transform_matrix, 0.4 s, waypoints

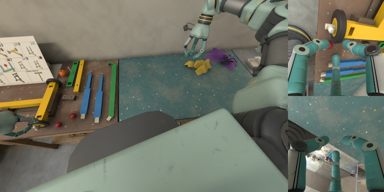R 471 -463 241, -25 23 -94, -27 -95 -16, 32, tips 0 -25 147, 21 12 147, -21 12 147. L 441 439 123, 27 -10 -96, 85 48 19, 32, tips 0 24 147, 20 -12 147, -21 -12 147. Base. Camera 88 -25 647, 48 -19 -86, -37 -93 0
right matrix: 0.930 -0.274 -0.245 0.471 -0.220 -0.949 0.226 -0.463 -0.294 -0.156 -0.943 0.241; gripper: 0.032; thumb: 0.000 -0.025 0.147; index: 0.021 0.012 0.147; middle: -0.021 0.012 0.147
left matrix: -0.441 0.855 0.274 0.441 0.871 0.482 -0.101 0.439 -0.218 0.194 -0.956 0.123; gripper: 0.032; thumb: 0.000 0.024 0.147; index: 0.020 -0.012 0.147; middle: -0.021 -0.012 0.147
base: 0.000 0.000 0.000

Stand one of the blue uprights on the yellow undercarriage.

right matrix: 0.930 -0.274 -0.245 0.471 -0.219 -0.949 0.227 -0.463 -0.295 -0.157 -0.943 0.241; thumb: 0.000 -0.024 0.146; index: 0.020 0.011 0.146
left matrix: 0.204 0.960 0.194 0.485 0.978 -0.194 -0.072 0.367 -0.032 0.204 -0.978 0.125; gripper: 0.033; thumb: 0.000 0.023 0.147; index: 0.020 -0.012 0.146
